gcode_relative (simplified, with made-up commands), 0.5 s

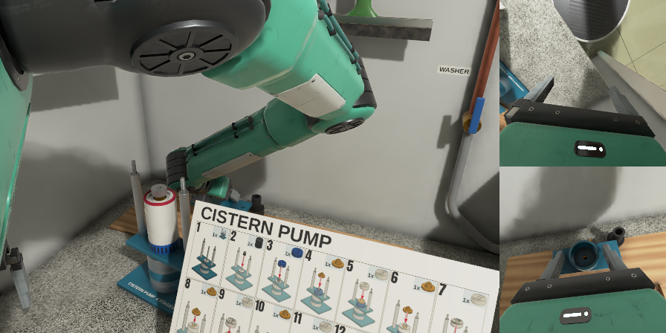R 658 -455 861, 54 -51 -67, -69 -72 0, 76. L 347 2 942, 0 0 -100, 0 100 0, 110. Base. Camera -203 -198 1402, 83 -32 -46, -36 -93 0

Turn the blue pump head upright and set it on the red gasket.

T1 G91 G1 X0.2 Y0.1 Z-7.4 A-0.3 B-0.3 C0.0 S36.0
